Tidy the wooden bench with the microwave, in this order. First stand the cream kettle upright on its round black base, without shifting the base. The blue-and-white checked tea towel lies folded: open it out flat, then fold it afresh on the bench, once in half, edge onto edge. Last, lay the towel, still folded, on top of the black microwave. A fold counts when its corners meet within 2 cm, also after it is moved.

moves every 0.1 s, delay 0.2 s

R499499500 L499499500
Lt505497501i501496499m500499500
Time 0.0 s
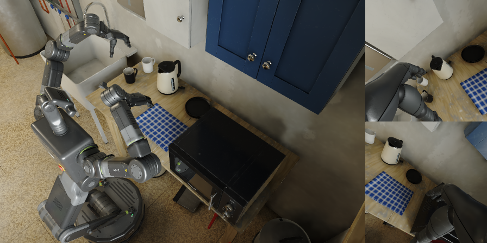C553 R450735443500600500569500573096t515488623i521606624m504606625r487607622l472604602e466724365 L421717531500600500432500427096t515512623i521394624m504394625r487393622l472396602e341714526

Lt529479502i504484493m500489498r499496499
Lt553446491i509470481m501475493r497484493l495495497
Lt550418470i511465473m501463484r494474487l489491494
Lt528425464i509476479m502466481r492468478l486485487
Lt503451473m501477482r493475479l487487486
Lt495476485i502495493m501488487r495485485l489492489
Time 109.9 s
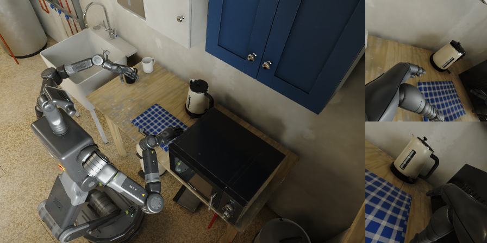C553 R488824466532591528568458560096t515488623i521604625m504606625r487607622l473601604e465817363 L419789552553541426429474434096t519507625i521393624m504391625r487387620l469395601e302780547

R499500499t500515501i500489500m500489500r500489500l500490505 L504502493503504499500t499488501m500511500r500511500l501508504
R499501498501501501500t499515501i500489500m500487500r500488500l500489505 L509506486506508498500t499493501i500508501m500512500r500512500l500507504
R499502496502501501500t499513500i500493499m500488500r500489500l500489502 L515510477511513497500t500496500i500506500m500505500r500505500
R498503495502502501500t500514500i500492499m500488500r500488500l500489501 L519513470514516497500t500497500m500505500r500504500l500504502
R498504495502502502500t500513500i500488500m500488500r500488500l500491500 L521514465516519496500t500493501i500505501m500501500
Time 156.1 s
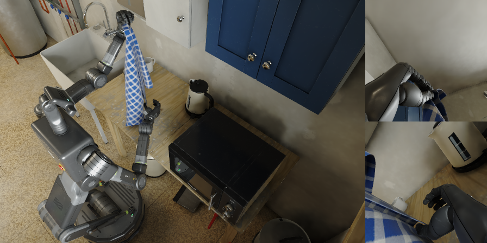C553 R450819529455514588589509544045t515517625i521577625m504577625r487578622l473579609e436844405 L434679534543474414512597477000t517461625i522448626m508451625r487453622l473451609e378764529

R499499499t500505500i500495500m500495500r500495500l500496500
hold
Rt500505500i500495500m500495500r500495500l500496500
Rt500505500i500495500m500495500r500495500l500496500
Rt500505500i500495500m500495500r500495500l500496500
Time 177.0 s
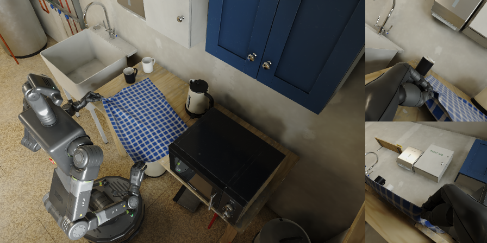C553 R439840429518544588506410543000t514545625i522552626m502552626r487547622l472549610e382804334 L365831551598517502497526403000t517460625i522447626m504455624r487453622l473451609e286821457

hold
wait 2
R502500501 L502501502
R503501501
hold
R502500501 L501500501
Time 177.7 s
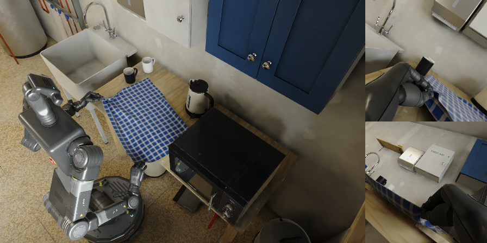C553 R440840430518544588506410543000t514545625i522552626m502552626r487547622l472549610e382804334 L365831551599517501497526403000t517460625i522447626m504455624r487453622l473451609e286821457

hold
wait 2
R503493503501502500500 L504496503
R508486505502504501500 L509491505501500499500
R514475509502507501500 L515483509503500499500
R519467513503510501500 L520477513504500498500
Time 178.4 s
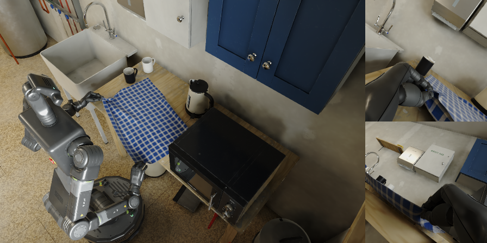C553 R441839430519543588507410542000t514545625i522552626m502552626r487547622l472549610e382805335 L366831551599517501497526403000t517460625i522447626m504455624r487453622l473451609e287822459

R522461516504513501500 L525472516505500497500
R525459517506515501500e492506509 L527469517505500497500
R526459518506515500500 L528467517506500497500
R527460518506515499500 L528467518507499497500
R528460518506516499500 L529466518507499496500
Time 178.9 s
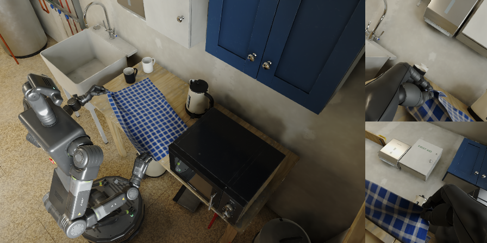C553 R451823436534538586516408535000t514545625i522553626m502552626r487547622l472549610e379806337 L376819558599513502498533405000t517460625i522448626m504455624r487453622l473451609e290823467

R528459519505516499500 L530465518507499496500e517501530
R527460519504514500500 L530465518507499496500e517499531
R528459519502511501500 L529464518507498496500
R528459518500508502500 L529463517507497496500
R529458517498505502500 L529461517508496496500
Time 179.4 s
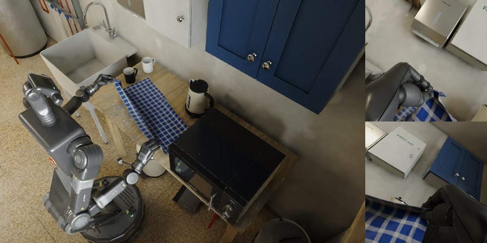C553 R465802445556531577522405522000t514545625i522553626m502552626r487547622l472549610e379815350 L390802567600506505501544410000t517460625i522448626m504455624r487453622l473451609e298824483

R529459517497503503500 L529460516508495496500
R530458517496502503500 L530459517508495496500
R529458517496502504500 L529459517508495496500
R528458517496502504500 L528460517508496496500
R526459517496503503500 L526461516507496497500
